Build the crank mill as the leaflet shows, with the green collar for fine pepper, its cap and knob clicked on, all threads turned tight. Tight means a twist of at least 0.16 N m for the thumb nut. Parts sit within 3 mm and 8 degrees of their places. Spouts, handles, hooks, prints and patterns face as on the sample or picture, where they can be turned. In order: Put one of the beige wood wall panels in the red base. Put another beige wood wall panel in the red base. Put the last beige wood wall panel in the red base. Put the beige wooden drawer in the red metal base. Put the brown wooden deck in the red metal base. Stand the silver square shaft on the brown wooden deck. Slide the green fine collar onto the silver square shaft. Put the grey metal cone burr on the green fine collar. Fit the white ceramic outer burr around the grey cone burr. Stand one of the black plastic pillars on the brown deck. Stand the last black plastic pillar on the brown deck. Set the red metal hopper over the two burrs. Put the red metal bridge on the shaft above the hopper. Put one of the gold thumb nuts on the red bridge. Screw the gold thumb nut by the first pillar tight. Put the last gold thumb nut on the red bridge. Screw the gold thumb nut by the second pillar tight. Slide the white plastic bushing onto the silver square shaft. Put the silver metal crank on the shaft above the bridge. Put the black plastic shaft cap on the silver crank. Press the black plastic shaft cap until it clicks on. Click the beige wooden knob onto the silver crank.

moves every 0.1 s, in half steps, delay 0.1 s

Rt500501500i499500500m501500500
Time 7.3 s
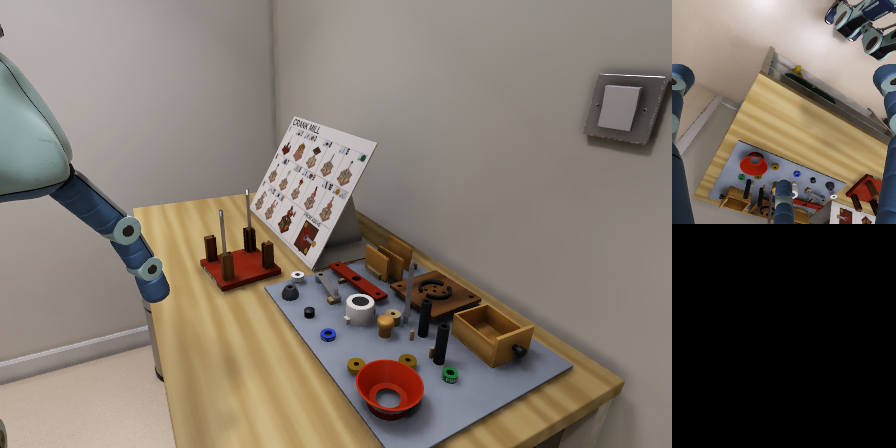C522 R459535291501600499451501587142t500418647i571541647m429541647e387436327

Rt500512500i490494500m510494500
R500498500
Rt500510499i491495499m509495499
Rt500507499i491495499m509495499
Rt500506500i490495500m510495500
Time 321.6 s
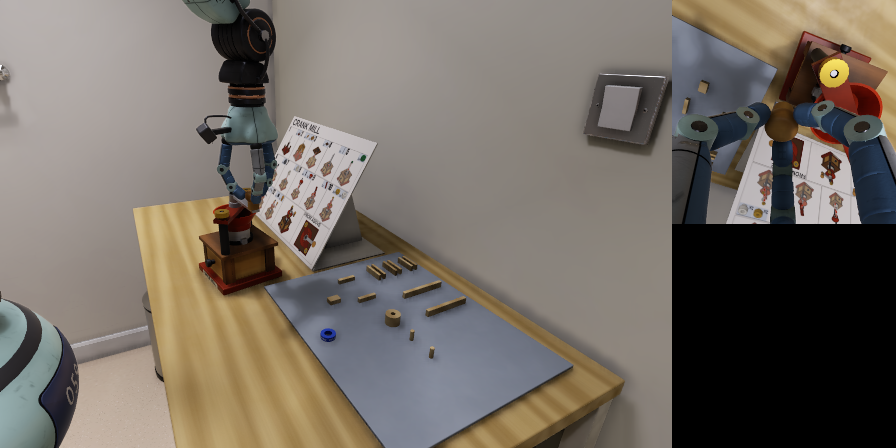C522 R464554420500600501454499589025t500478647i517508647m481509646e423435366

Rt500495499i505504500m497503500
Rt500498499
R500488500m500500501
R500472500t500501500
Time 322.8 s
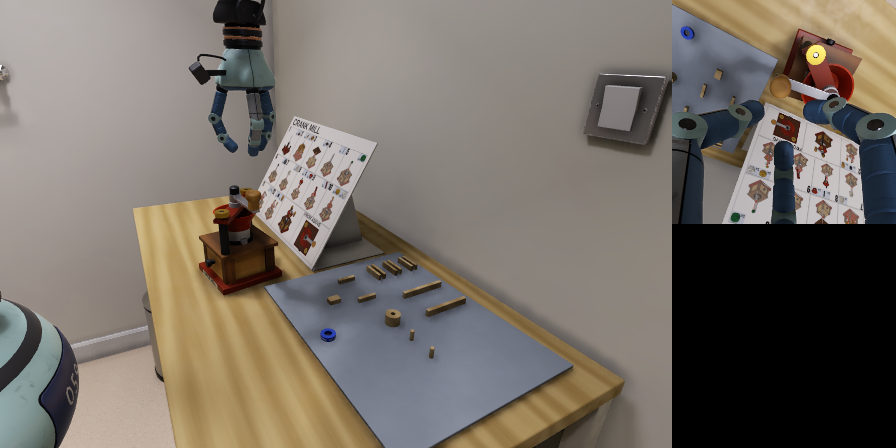C522 R464533420500600500454500589037t500473646i523513647m477513647e416430358

hold
hold
hold
hold
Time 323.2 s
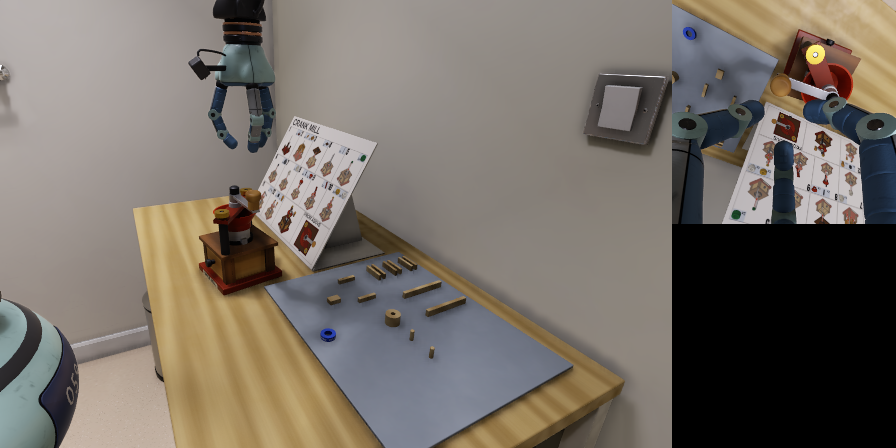C522 R464532420500600500454500589037t500473646i523513647m477513647e416430358

hold
hold
hold
hold
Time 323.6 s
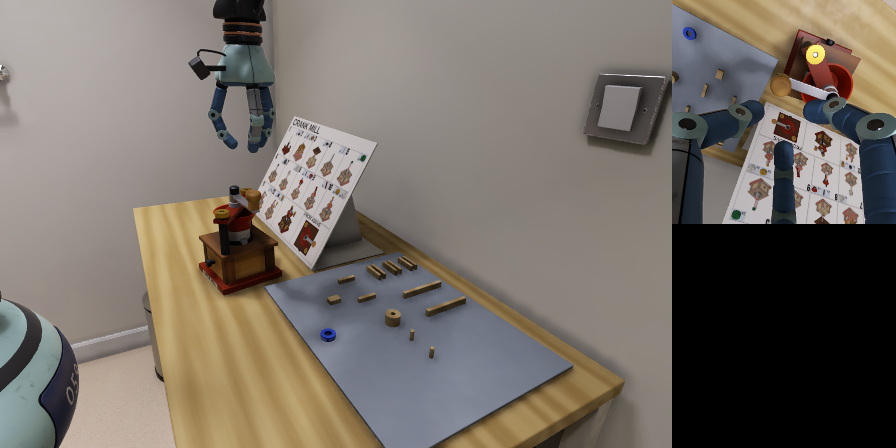C522 R464532420500600500454500589037t500473646i523513647m477513647e416430358

done
